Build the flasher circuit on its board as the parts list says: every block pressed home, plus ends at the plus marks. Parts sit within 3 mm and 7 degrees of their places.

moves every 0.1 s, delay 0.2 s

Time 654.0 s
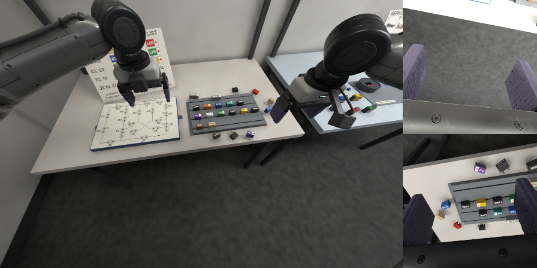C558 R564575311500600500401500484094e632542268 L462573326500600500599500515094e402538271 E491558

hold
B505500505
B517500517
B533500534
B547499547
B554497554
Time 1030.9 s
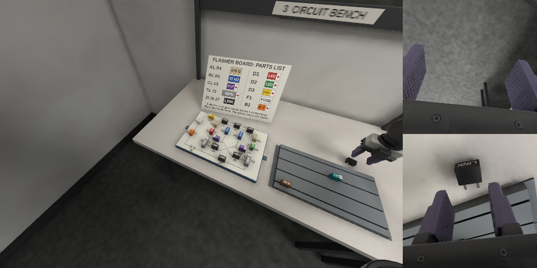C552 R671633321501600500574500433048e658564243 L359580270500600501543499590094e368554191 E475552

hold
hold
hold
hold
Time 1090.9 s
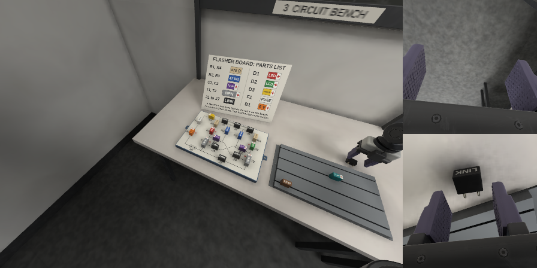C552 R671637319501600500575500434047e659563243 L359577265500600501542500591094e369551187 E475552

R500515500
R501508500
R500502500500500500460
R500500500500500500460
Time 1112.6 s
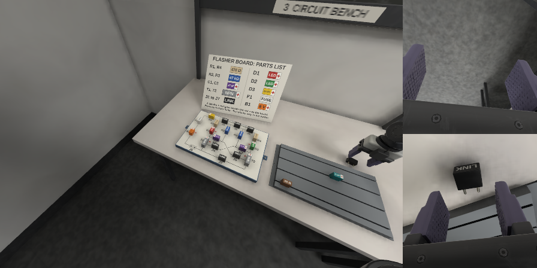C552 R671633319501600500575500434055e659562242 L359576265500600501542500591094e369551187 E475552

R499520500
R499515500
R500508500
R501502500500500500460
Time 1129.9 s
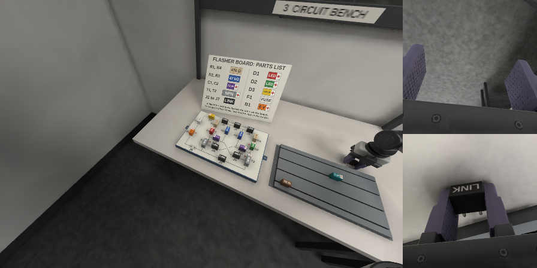C552 R671644319501600501575500434032e659566244 L359577265500600501542500591094e369551186 E475552

R500496500
R499491499
R499480499
R499470499
R500471500
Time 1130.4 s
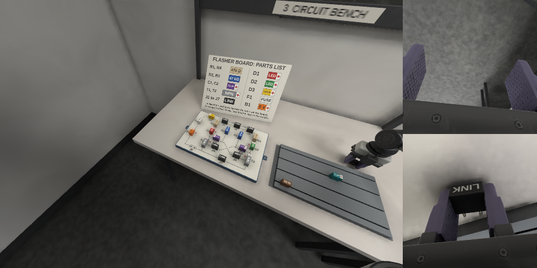C552 R671642319501600501575500434032e659565244 L359577265500600501542500591094e369551186 E475552

R501481501
R500502502
R500523501
R500530500
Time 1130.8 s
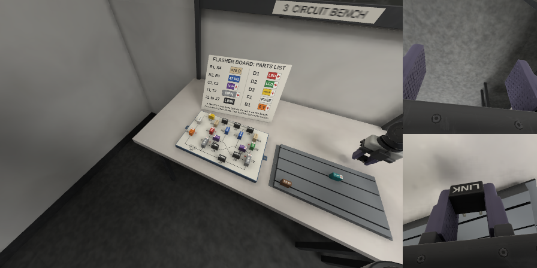C552 R671632319501600501575500434032e659563241 L359577265500600501542499591094e369551187 E475552

R500522500
R500510500
R500503500
hold
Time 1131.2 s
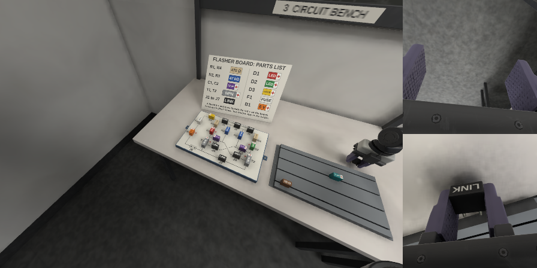C552 R671641319501600500575500434032e659565244 L359577265500600501542500591094e369551186 E475552

hold
R500501500
R500503500
R499505500
R499505500
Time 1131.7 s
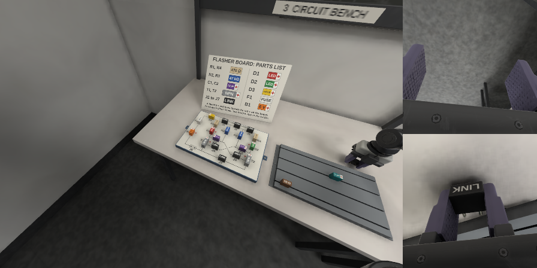C552 R671642319501600501575500434032e659565244 L359577265500600501542500591094e369551187 E475552

R500505500
hold
R500501500
R500500500
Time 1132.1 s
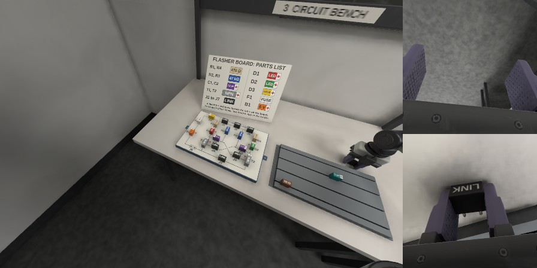C552 R671644319501600501575500434032e659565245 L359577265500600501542499591094e369551186 E475552

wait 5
R500500500499500500510
hold
R500500500500500500500
hold
R500498499
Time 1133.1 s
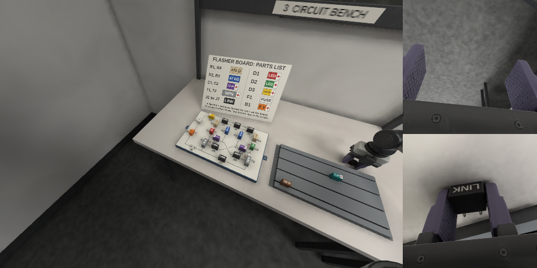C552 R671644319501600500575499434040e658565245 L359577265500600501542500591094e369551186 E475552

R500492500
R500482500
R500469500
R500465500500500500513
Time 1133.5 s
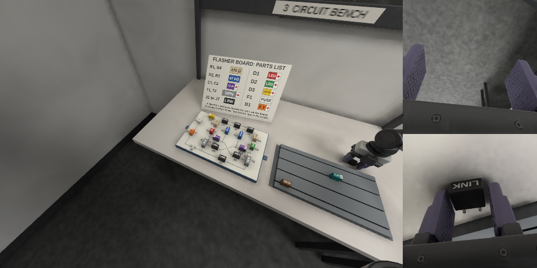C552 R671642319501600500575500434042e659565245 L359577265500600501542500591094e369551187 E475552

R500475500
R500491500
R500505500
R500511500
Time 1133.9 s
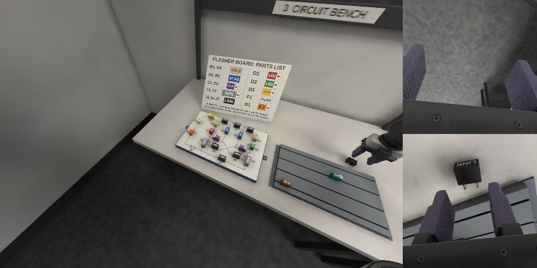C552 R671630319501600500575500434042e659562241 L359577265500600501542499591094e369551187 E475552

hold
hold
hold
hold
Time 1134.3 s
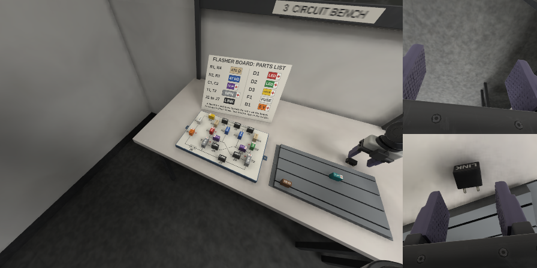C552 R671633319501600500575500434055e659563242 L359577265500600501542500591094e369551186 E475552

hold
R500506500500500500492
R500512500
R500519500
R500522500
R500520500
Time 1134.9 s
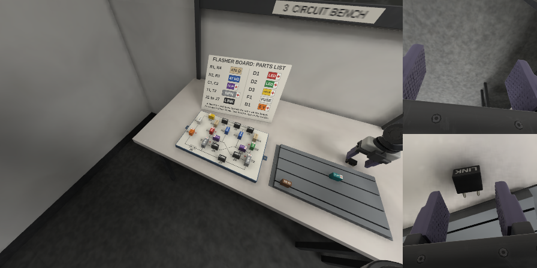C552 R671636319501600500575500434055e659563242 L359577265500600501542500591094e369551187 E475552

R500515500
R500508500
R500502500500500500460
R500500500500500500460
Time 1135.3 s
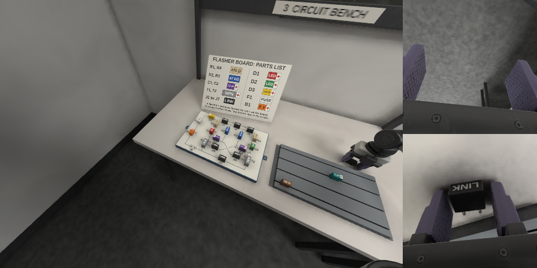C552 R671644319501600500575500434047e658565245 L359577265500600501542500591094e369551187 E475552

R500500500500500500462
hold
R500499500
R500495499
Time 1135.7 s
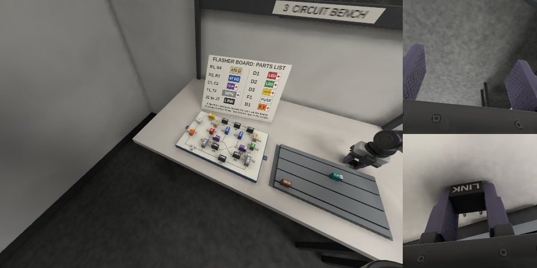C552 R671644319501600500575500434032e658565245 L359577265500600501542500591094e369551187 E475552

R499488498
R499476499
R499469500e501496488
R501473501
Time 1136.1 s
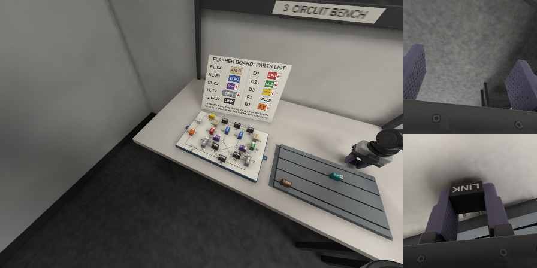C552 R671639319501600500575500434032e659563243 L359577265500600501542500591094e369551186 E475552

R501486501
R501509501500500500500
R500527501
R500528501
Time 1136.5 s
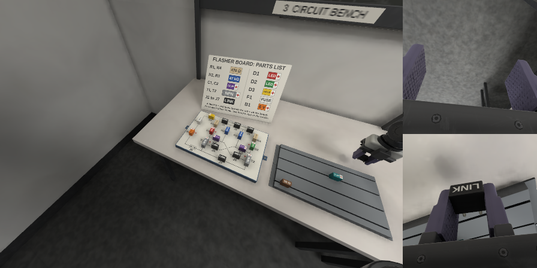C552 R671632319501600500575500434032e659563241 L359577265500600501542499591094e369551186 E475552

R500518500
R500508500
hold
hold
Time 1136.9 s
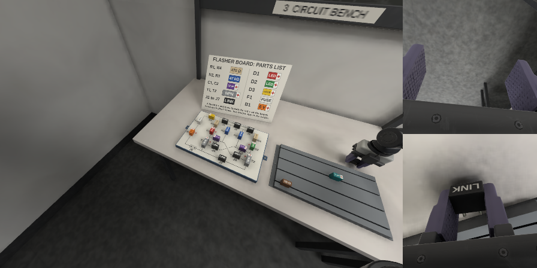C552 R671642319501600500575500434032e659565244 L359577265500600501542500591094e369551186 E475552

hold
R500493500
R499484500
R495470499500501500500
R487461498500502500500
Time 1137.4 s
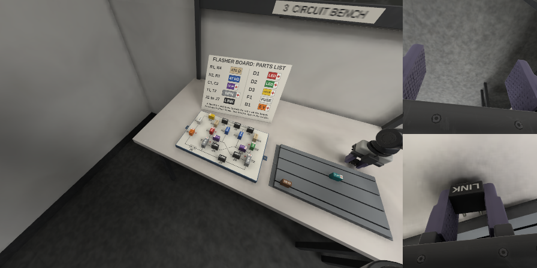C552 R671640319501600500575500434032e659564243 L359577265500600501542500591094e369551186 E475552

R466468496500506500500e501493485
R444483494500508500500e501497488
R431495492500509500500
R428500492500510501500
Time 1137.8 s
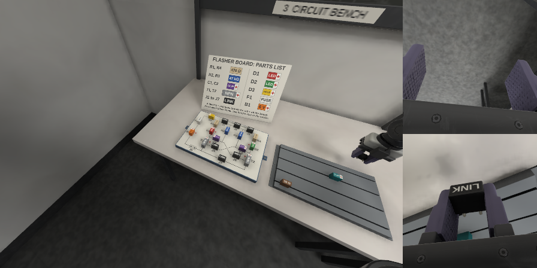C552 R664627318501600501572500431032e659561239 L359577265500600501542499591094e369551186 E475552

R429501492500510501500
R432503492499509501500
R444515494499507501500
R461527496500506501500e498509519
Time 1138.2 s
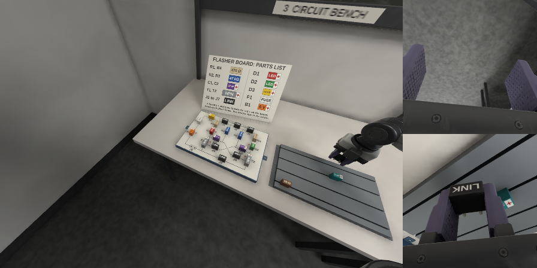C552 R636626315501600501562500422032e659560239 L359577265500600501542500591094e369551187 E475552

R480528498
R493521499
R500511499
hold
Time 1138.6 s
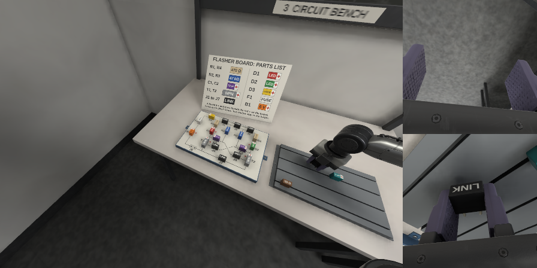C552 R619635313501600501556500417032e658562247 L359577265500600501542500591094e369551186 E475552

R500500500
hold
hold
R500502500499500501500
R499503500498500503500
